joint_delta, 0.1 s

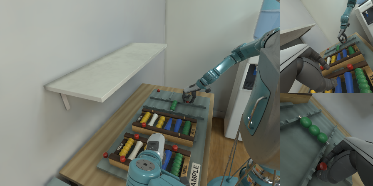R joints 37 65 -69 124 11 -59 76, 414 -274 34, 4 0 -100, 100 0 4, 10, tips 15 29 124, 15 64 126, 6 43 75. L joints 33 71 -38 97 134 -60 -73, 419 283 170, -2 -44 -90, -32 86 -41, 17, tips 15 -25 124, 16 -70 126, 6 -43 74. Torso joints 304. Base. Camera 315 623 618, 39 -77 -50, -91 -42 -6

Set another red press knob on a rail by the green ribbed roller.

R500500500500500500500496t500502500i500496500m500501499 L500500500500500500500501t500500500i500500500m500500500 B500500500
